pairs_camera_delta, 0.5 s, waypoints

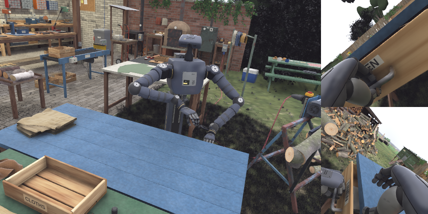R 238 122 1694, 23 97 8, 70 -11 -71, 56, tips 15 11 125, 21 82 126, 4 83 125, -12 83 122, -27 85 109. L 323 312 1743, -30 93 -19, 28 28 92, 0, tips 15 -39 123, 21 -47 123, 5 -45 122, -12 -49 120, -28 -53 110. Base. Camera 1621, 9 -92 -38

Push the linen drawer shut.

R: position x=+0 y=+0 z=+0 grip=-1 thumb thumb_x=+0 thumb_y=-1 thumb_z=+0 index index_x=+0 index_y=+0 index_z=+0 middle middle_x=+0 middle_y=+0 middle_z=+0 ring ring_x=+0 ring_y=+0 ring_z=+0 little little_x=+0 little_y=+0 little_z=+0 | L: position x=-4 y=+0 z=-16 rotation rx=-0.2 ry=-0.6 rz=+0.2 thumb thumb_x=+6 thumb_y=-38 thumb_z=-22 index index_x=-1 index_y=+15 index_z=-9 middle middle_x=+0 middle_y=+5 middle_z=-3 ring ring_x=+0 ring_y=+2 ring_z=-1 little little_x=+1 little_y=+4 little_z=-1 | base forward=+0 left=+0 turn_left=+0.0
